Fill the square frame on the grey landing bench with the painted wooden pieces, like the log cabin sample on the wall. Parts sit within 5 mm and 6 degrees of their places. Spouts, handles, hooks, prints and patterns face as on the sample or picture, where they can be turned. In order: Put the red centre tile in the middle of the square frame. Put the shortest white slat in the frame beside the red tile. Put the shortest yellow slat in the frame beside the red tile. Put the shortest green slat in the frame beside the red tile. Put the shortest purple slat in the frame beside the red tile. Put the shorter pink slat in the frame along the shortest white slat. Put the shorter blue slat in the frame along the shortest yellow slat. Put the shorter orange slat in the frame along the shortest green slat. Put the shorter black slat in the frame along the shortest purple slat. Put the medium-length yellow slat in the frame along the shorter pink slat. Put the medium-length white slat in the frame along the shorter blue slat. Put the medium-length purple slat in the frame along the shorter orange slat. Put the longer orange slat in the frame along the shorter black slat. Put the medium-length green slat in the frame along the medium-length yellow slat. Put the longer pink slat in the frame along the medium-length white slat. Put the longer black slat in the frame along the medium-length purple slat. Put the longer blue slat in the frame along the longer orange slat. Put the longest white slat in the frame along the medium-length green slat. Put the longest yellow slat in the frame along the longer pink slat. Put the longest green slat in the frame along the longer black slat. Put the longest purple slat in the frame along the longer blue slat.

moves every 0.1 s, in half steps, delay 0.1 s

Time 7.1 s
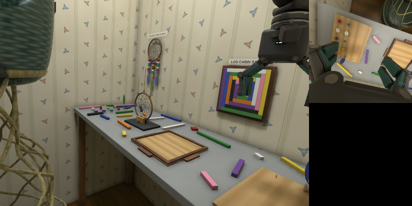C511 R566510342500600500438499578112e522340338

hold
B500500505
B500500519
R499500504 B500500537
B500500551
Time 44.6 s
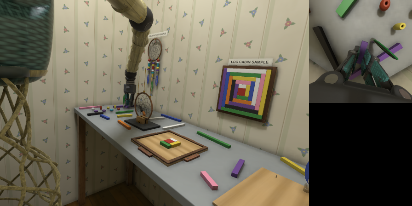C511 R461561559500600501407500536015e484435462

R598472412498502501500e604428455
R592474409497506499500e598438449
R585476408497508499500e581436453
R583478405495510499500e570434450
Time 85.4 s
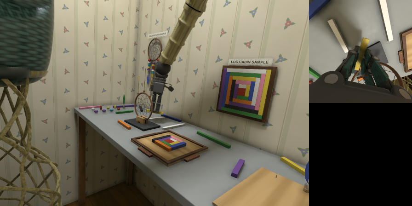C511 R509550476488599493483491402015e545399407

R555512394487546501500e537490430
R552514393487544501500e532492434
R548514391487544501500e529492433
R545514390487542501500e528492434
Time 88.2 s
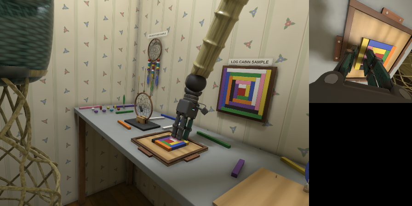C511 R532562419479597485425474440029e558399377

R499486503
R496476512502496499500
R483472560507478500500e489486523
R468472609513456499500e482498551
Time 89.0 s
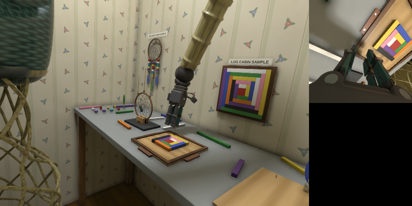C511 R524555448486598489459484410029e552398393

R467498611517434497500e477522558
R468500613516434495500e473528563
R468502613513436494500e470528565
R467506614513438494500
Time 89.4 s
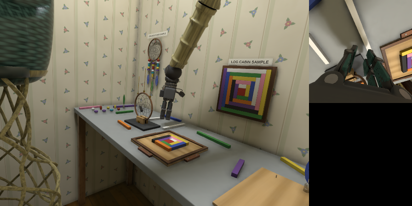C511 R518555472492600494507495400029e546404407

R467512614510442494500
R468516609507448493500
R476518580507464496500
R487518548505480497500
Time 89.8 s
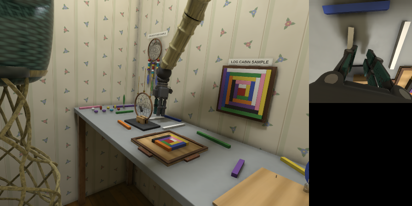C511 R511557495498600498546499411029e538411421

R497512518503492498500e495518510
hold
R500500500
hold
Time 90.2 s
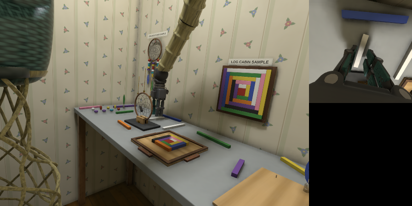C511 R510559499499600500551500414029e537413422

hold
hold
R502508499
R500516500
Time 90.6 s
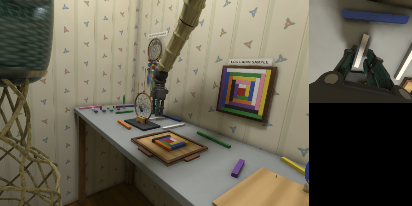C511 R510559500499600500551501414029e537414422

R499520498
R500520500
R500514500
R500510500
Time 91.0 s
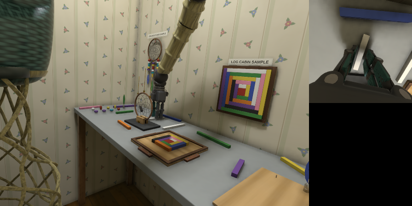C511 R510564499499600500551500414029e536417424

hold
R500502500500500500471
hold
hold
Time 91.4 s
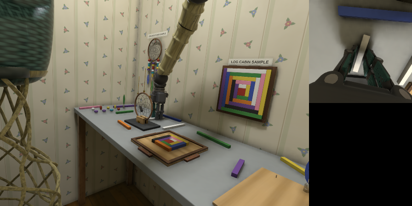C511 R510565500499600500551500414017e536417424

hold
R500498500
R499486498
R503472489
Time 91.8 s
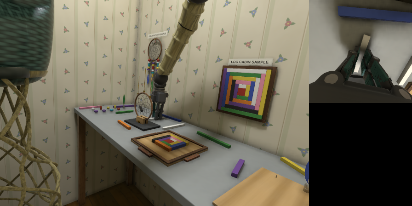C511 R510564499499600500551501414015e536416423

R517460452501500502500
R530456411502498503500e547446424
R535456389505496504500e557446405
R533462386505496504500e556452396
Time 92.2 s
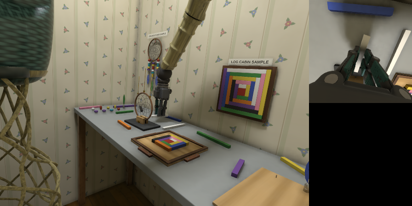C511 R515555484497600503552504415015e545405410

R529468386506496506500
R527474387506494506500
R528480385506494506500e546476380
R529486382507494507500e544486372
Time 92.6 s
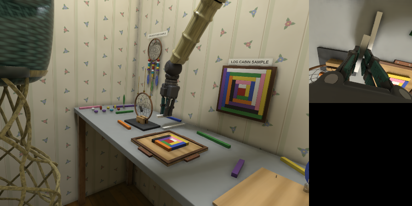C511 R522549459494599508555510417015e555397386

R528492380507492507500e539490368
R524494382509492506500e532496368
R520502383508494505500e526504367
R518508384508494505500e520514364
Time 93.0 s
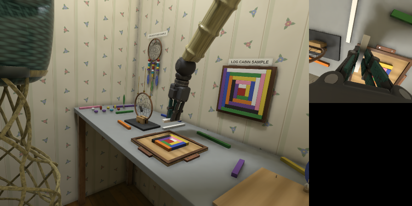C511 R527548434488598514559519421015e562397357

R519516381506496506500e514520365
R518522384506496506500e508522367
R515530390505498504500e500532378
R510536400504498502500
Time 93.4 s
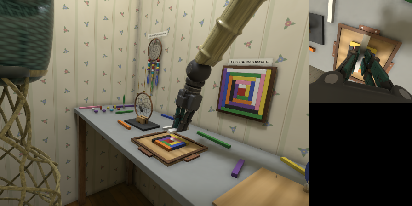C511 R531553408484597519560525424015e564402327

R506532429
R503524456500500500500
R503512482
hold
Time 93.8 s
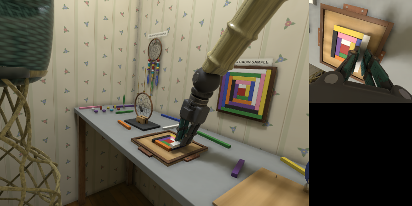C511 R532558397483596520560526425015e563406317

R500498500
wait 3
R498500501
R497500502
hold
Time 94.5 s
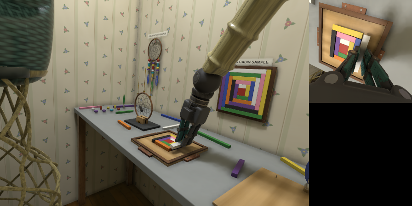C511 R532558397483597520560526424015e563406318

hold
hold
R499506503e502506503
R499514503e504512507
R498514504e504512510
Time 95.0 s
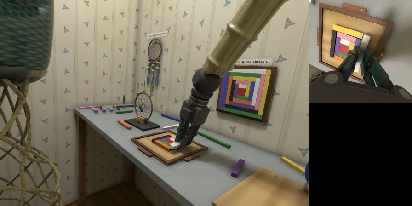C511 R532559398483597520560526424015e564407319

R498510504e502508508
R497508502e502508511
R497506502e502506503
Re501504502
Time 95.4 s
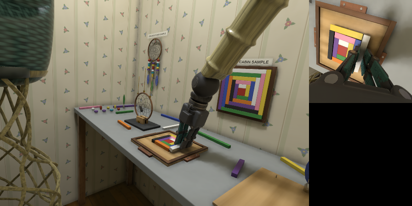C511 R532562398483597520560526424015e564409320

R498502501498500501513
hold
R500500500500500500500
hold
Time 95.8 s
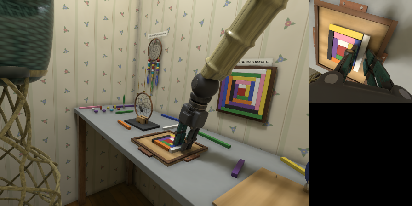C511 R532562399483597519560526424029e565408321

R499496498
R500486500e497492488
R510474494499498498500e493484476
R548468471494494494500e488464472
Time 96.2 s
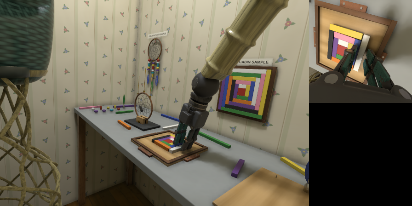C511 R532560398483597520560526425029e564407318

R587470447490488487500e484450470
R610480438486484485500e485454479
R613492436483482484500e489464490
R605500438483482484500e494474501
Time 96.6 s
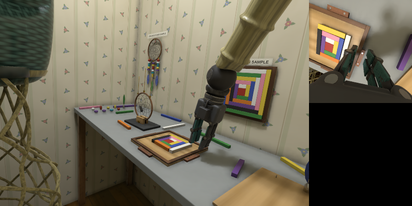C511 R551555387490599511569515429029e561398313

R593504445484484486500e497484507
R575510454488488488500e500496507
R559514466490492492500e503504505
R538516477494494494500e504508507
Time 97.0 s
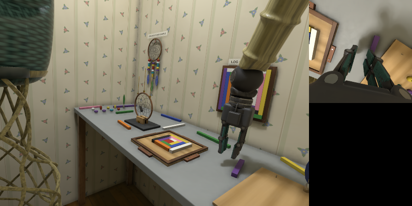C511 R569557376497600502577503436029e560397313

R522514489e504508510
R507508496
hold
hold
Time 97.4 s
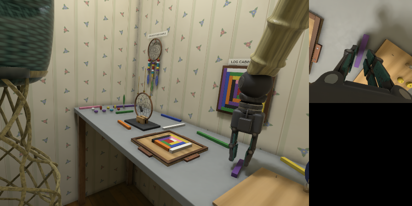C511 R573559374499600500578501437029e561398314

hold
R500508500
R500516500
R500520500497500499500
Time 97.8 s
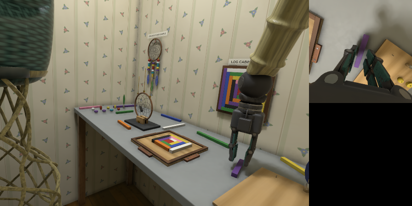C511 R573561374499600500578500437029e561399315

R498518501
R497514499
R498508501
hold
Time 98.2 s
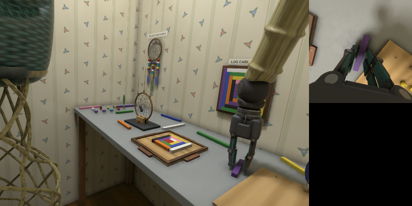C511 R573564374499600498578500437029e562401318

R500500500502500499471
hold
hold
R498500501
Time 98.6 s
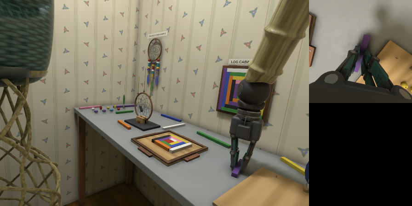C511 R574565374500600499578500437015e562401317

R498498501e500504493
R497486502
R492476502500502500500
R478476506500510500500
